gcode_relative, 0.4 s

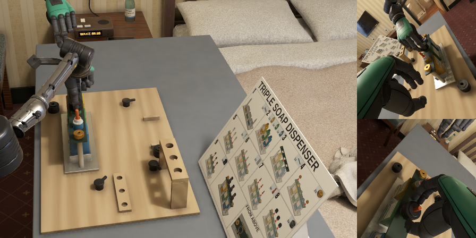R 496 23 150, 1 0 -100, 1 100 0, 39, tips 15 20 124, 24 73 125, 6 73 125, -10 40 66, -21 39 59. L 472 281 202, 13 -27 -96, -16 94 -28, 20, tips 15 -29 125, 24 -64 125, 6 -64 126, -10 -40 66, -21 -39 59. Base. Camera 483 -1174 902, 20 80 -56, 98 -22 4

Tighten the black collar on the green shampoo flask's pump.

T1 G91 G1 X1.1 Y-1.2 Z-2.0 A0.2 B0.0 C41.2 S38.5
T2 G91 G1 X0.0 Y0.0 Z0.0 A0.0 B0.0 C0.0 S20.1
